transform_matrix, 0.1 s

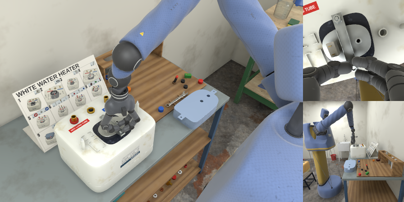R 571 83 241, 0 0 -100, -29 -96 0, 1, tips 0 -14 159, 15 6 158, -15 14 161. Base. Camera -12 527 1113, 50 -52 -70, -67 -74 7
matrix: 0.957 -0.290 0.000 0.571 -0.290 -0.957 0.004 0.083 -0.002 -0.004 -1.000 0.241; gripper: 0.001; thumb: 0.000 -0.014 0.159; index: 0.015 0.006 0.158; middle: -0.015 0.014 0.161
base: 0.000 0.000 0.000

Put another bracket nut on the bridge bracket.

matrix: 0.757 -0.654 0.005 0.569 -0.654 -0.757 -0.002 0.081 0.005 -0.002 -1.000 0.241; gripper: 0.000; thumb: 0.000 -0.009 0.156; middle: -0.015 0.004 0.156
